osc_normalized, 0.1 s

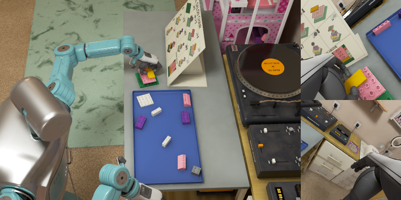R 533 -131 249, 0 0 -100, 100 0 0, 96, tips 15 -12 123, 21 106 124, 4 106 125. L 396 643 37, 0 -2 -100, -89 -46 1, 16, tips 17 -25 107, 17 -67 108, 6 -44 67. Base. Camera 614 -685 1500, -10 62 -78, 98 18 2

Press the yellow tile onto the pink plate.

[0.000, 0.000, 0.000, 0.000, 0.000, 0.000, -1.00, 0.000, 0.000, 0.000, 0.000, 0.000, 0.000, 0.000, 0.000, 0.000, 0.029, 0.017, 0.005, 0.016, -0.020, 0.001, 0.60, 0.000, 0.007, 0.001, 0.000, -0.007, 0.001, 0.000, 0.000, 0.000, 0.000, 0.000, 0.000]
